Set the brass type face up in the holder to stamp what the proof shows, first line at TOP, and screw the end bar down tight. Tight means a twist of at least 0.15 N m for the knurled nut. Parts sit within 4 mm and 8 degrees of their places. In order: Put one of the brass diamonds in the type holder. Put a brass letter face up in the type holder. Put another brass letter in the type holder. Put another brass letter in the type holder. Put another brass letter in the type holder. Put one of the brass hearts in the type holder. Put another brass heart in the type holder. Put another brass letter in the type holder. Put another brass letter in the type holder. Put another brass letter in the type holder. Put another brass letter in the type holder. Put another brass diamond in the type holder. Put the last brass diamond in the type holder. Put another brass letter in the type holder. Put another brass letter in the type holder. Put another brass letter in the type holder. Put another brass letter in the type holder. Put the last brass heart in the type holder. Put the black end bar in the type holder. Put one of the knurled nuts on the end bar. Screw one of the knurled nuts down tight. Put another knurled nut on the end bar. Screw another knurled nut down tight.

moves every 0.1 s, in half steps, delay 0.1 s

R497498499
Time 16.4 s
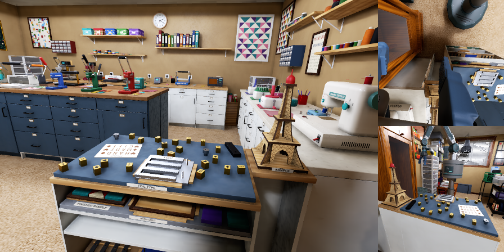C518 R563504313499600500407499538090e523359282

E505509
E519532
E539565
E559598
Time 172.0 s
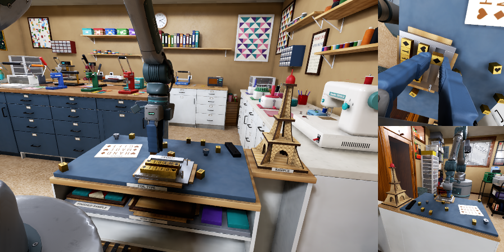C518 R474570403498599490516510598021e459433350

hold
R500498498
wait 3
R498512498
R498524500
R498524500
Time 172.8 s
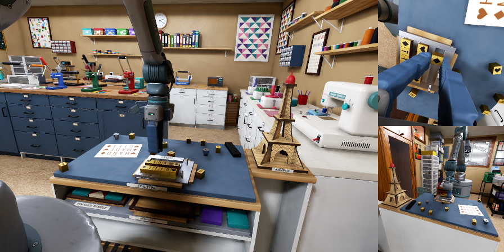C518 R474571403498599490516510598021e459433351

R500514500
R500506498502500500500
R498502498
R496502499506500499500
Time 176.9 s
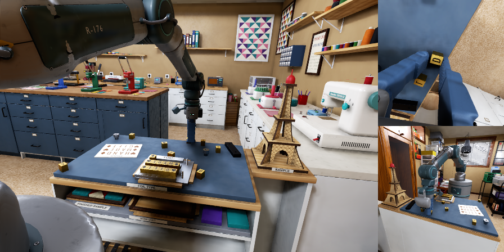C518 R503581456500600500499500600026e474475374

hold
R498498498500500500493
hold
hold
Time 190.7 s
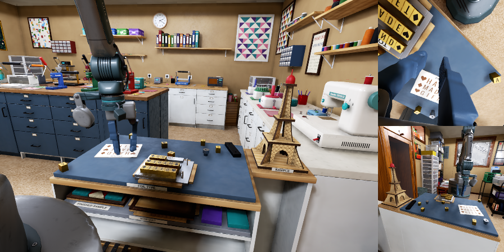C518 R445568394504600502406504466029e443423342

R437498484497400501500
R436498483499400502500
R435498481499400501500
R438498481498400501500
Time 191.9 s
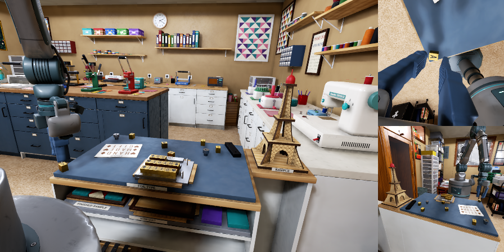C518 R406571384501600501576500435029e422424339

R492506496500486500500
hold
hold
hold
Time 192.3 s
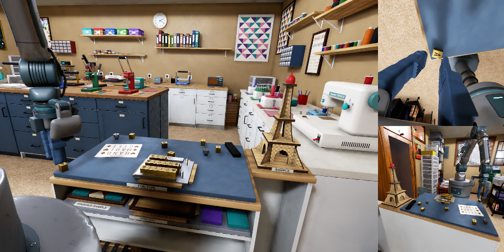C518 R404573384501600500582499442029e420425340

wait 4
R503506498500498500500
R505516497
R503528498
R502534499501500502497
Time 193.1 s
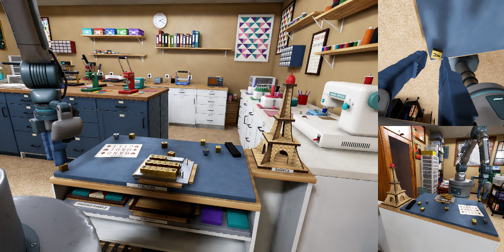C518 R405574384501600500582499443029e420426341

R498524501
R498510501
R497500500
hold
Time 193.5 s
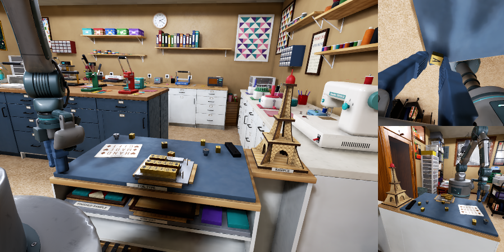C518 R405580384500600500582500443026e419429345

hold
R500498497500500500493
hold
hold
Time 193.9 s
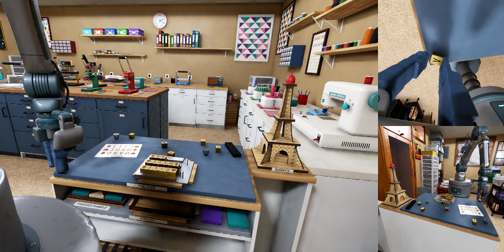C518 R404580384500600500582500443026e419429345

hold
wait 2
R502488499
R502478499
R502462496
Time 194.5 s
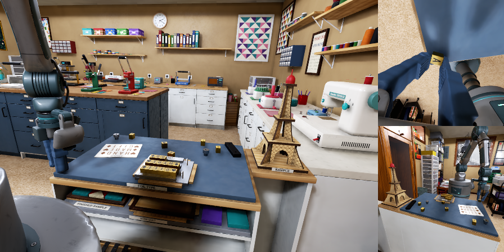C518 R404579384500600500582500443021e419429345

R503452498500504500500
R514454500500520500500
R531464505501542502500
R549474510501570502500
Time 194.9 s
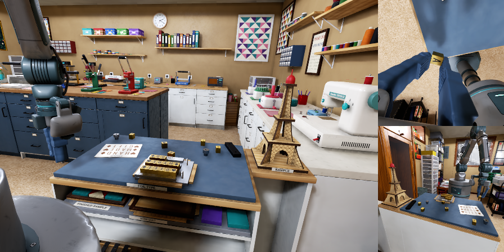C518 R406570385500600500576500435021e422424339

R563480511501590501500
R569484512502598501500
R569488510502600501500
R567490512502600499500
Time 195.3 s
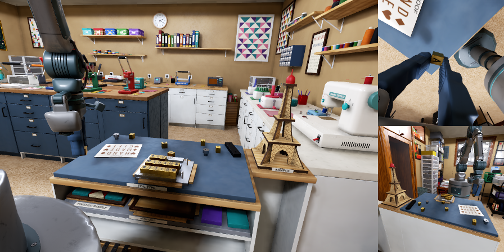C518 R420567388499600502519502402021e429421337

R569492513504600498500
R569494514504600500500
R570498512502600499500
R571498512502600499500
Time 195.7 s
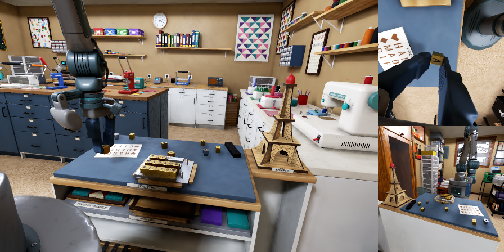C518 R434566391501600503447503415021e436421337

R568498511502600496500
R568496511501600496500
R570496512502600497500
R570498512501600498500
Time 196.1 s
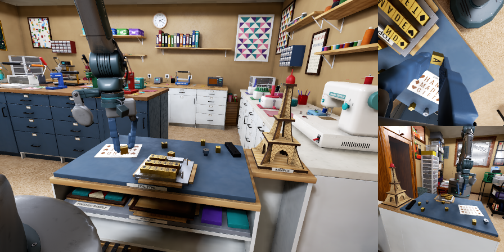C518 R449566394505600501404505473021e443422339

R569498510500600498500
R568496509500600496500
R567496511499600496500
R567500511499600498500
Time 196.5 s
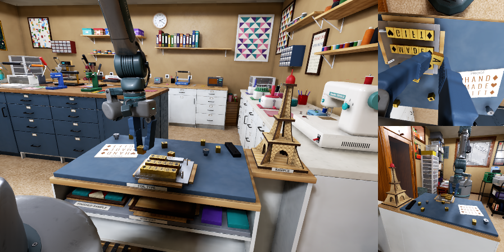C518 R464566397506600496411507546021e450424342

R567502511499600498500
R568504510500600497500
R563506511500596497500
R556508508498584499500
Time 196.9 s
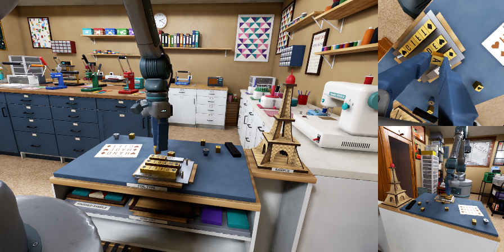C518 R478567400503600492466509594021e458428346

R546508508498570499500
R532508505500550498500
R520510502500530498500
R508504499500514500500
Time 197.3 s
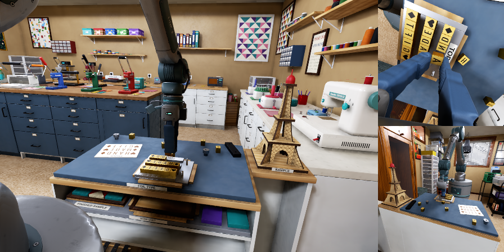C518 R487570401499599490512510599021e465433349

R502500500
hold
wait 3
R498498498
hold
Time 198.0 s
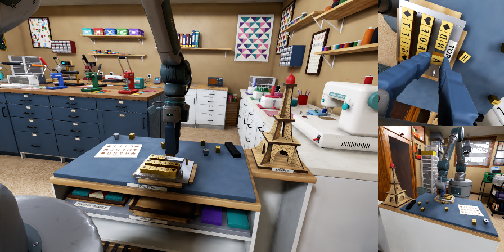C518 R488570402498599490515510598021e467434349

R498498498
hold
hold
R498510498
R498524498
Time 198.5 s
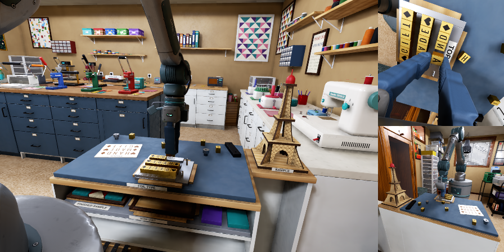C518 R487570402498599490515510598021e466434349

R498524498
R498514498
R498506498502500500500
R498502500
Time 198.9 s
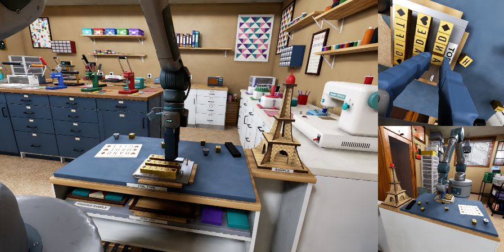C518 R487575402498599490515510598021e467436352

R498500500506500499500
R496500499508500499500
hold
R498498498
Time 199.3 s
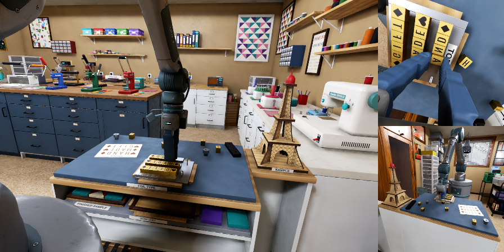C518 R487576402499600493516507599021e467436351

hold
hold
R498498498500500500503
hold
hold
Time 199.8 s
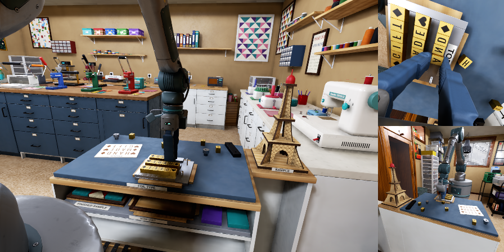C518 R486576402499600494515506599022e467436351

hold
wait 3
R500488500
R500476500
R500460498
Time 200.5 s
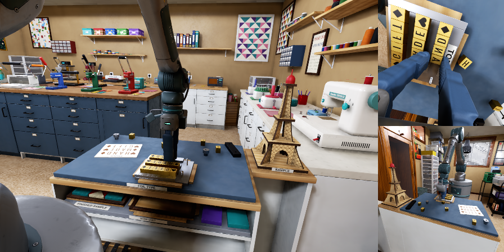C518 R486576402499600494515506599024e467435351

R498454500500498500505
R497470509500480500500
R497490519502458500500
R493500531504434500500
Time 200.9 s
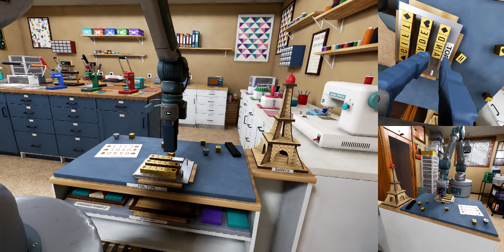C518 R486568403499600494510506599025e465432348

R490498540504414500500
R490496543504406501500
R490498543506406502500
R490504536505418503500
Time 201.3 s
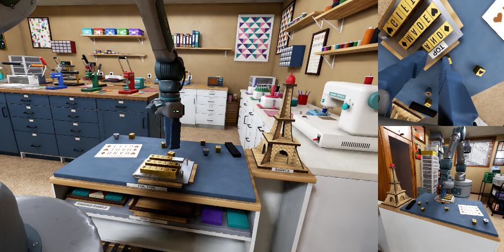C518 R484568411501600497453503588029e463434351

R494510528503434502500
R495514521501452501500
R496518511501468502500
R498512504
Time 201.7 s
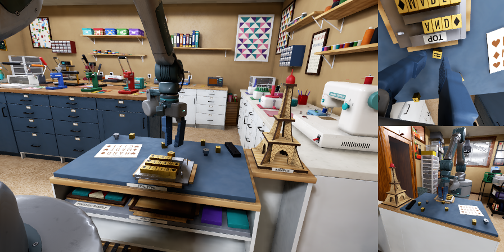C518 R483571418500600499416501554029e463437354

hold
R499498498500500500500
hold
hold
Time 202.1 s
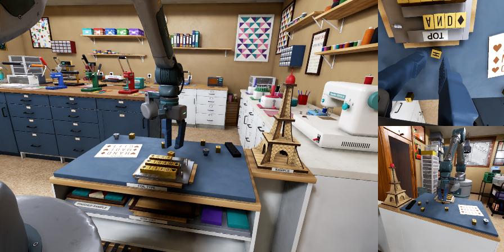C518 R483573419500600500413500549029e463439355

R501506497
R500516496502498499500
R500530496
R499534498500500500497
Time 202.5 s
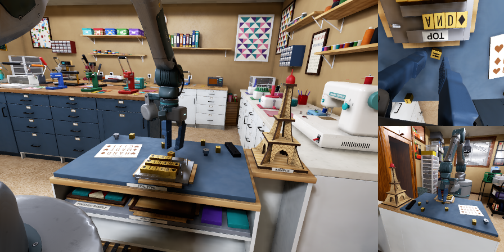C518 R483575418500600500412500548029e464439356

R502524499
R505510497
hold
hold
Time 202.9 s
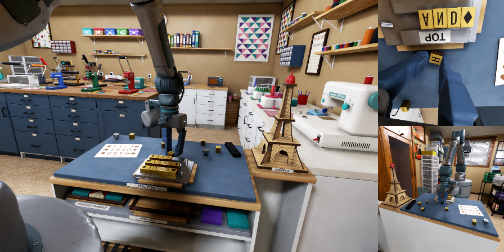C518 R483580418500600500412500548026e465443359

hold
R499498498500500500493
hold
hold
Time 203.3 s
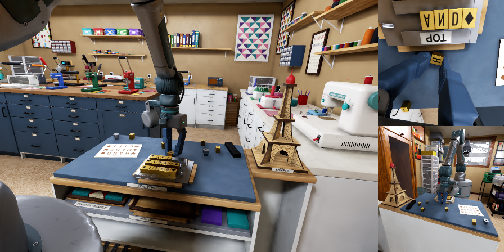C518 R483580418500600500412500548021e465443359

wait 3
R499488498
R499478498
R499462498
R500450496500502500500
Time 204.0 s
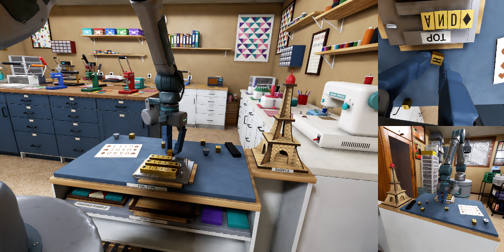C518 R483578418500600500412500548021e464442358

R505446488499520498500
R511450478498542497500
R518464465497566495500
R523480455495586496500
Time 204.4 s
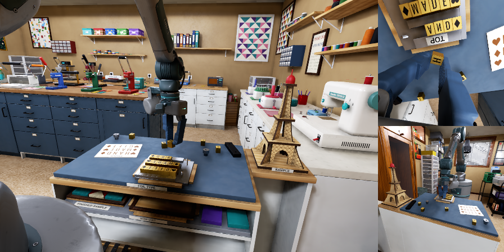C518 R485567415502600499424502565021e463435352

R524492450494596497500
R521498452492596497500
R519504458492584499500
R515512465494568499500
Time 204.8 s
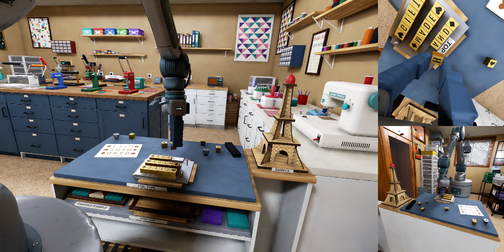C518 R490566405501600493483507598021e465432348

R509518473496546500500
R506518482498530500500
R503510492
R500502498500504500500
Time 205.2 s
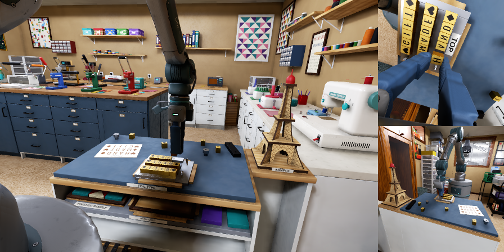C518 R492570401498599490515510598021e468434348

hold
hold
R498512498
R498524498
R498524500
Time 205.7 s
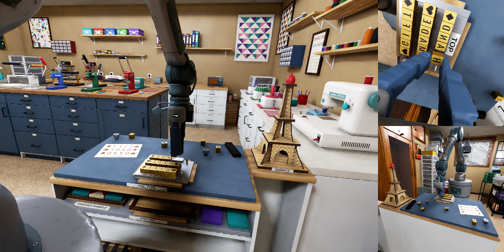C518 R492571401498599490516510598021e469434349

R500512500
R498506498
R498502500502500500500
R496502501506500499500
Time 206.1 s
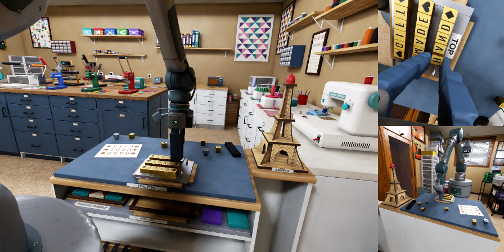C518 R491575401498599490515510598021e469437351

R496502499508500499500
hold
hold
hold
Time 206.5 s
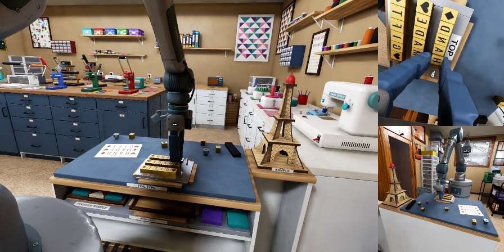C518 R491576401499600494516506599021e469436351

R498498498500500500503
hold
hold
hold
hold
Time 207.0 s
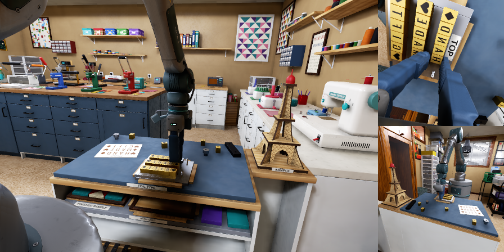C518 R491576401499600494516506599024e469436351

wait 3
R500488500
R500474500
R500460498
R498454500500496500505
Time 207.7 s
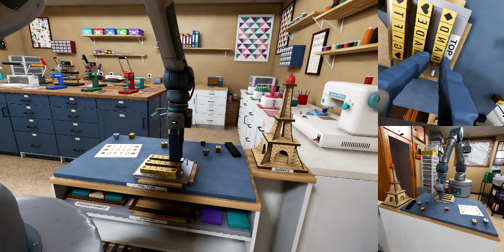C518 R491574401499600494516506599024e469435350

R492470513500480500500
R484490529500458500500
R476500544502430500500
R470498556504410500500
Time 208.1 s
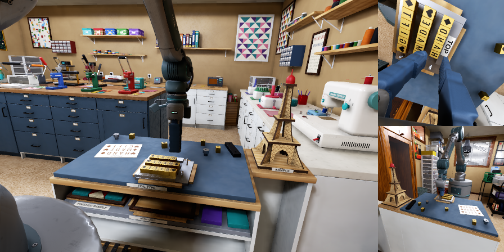C518 R489568404500600494500506600029e466433348

R467498562504400501500
R466498562502400501500
R466498564502400501500
R467498564503400503500
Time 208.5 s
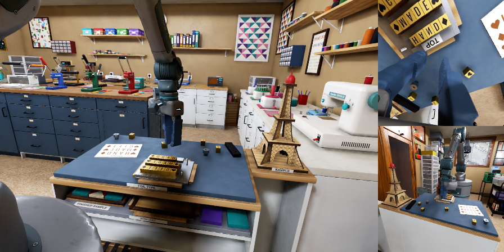C518 R483568417503600497435504576029e462437354

R466498563503400503500
R469502560502402504500
R471506553501414502500
R477510543500430502500
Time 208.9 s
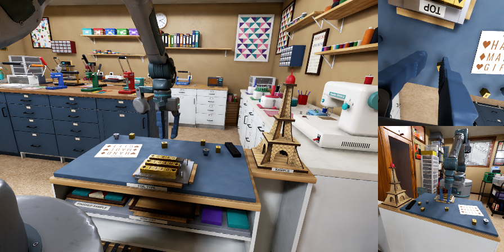C518 R476569431502600499401502512029e459442360

R483514528500450502500
R489516517502468502500
R496508507502484500500
hold
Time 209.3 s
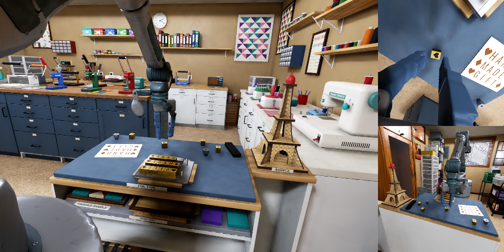C518 R472572439500600500404500472029e457448365

hold
hold
R501498498
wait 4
R503506497500498500500
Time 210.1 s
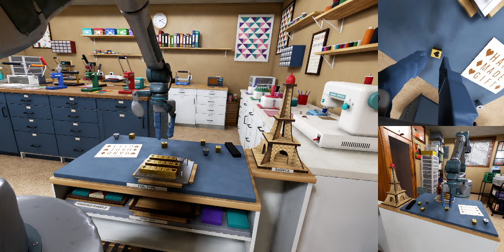C518 R471573439500600500404500471029e457448365

R503516497
R501530496
R501534498500500500497
R503524499
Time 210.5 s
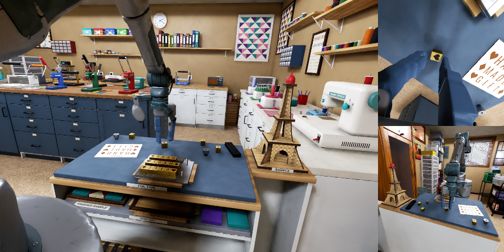C518 R472578439500600500405500470029e458451366

R504510499
hold
hold
R501496498500500500493
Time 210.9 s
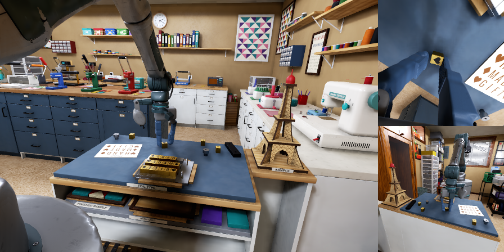C518 R472580439500600500405500470026e458453368

hold
R501498498
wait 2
R501488498
R501478498
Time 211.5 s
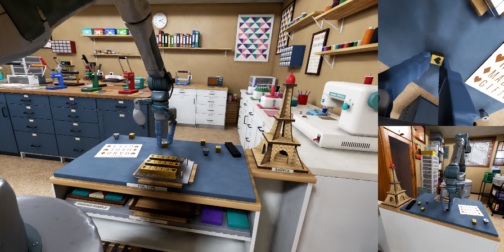C518 R472580439500600500405500470021e458453368

R501462498
R502450494502502501500
R510448482500520500500
R518454468501544498500
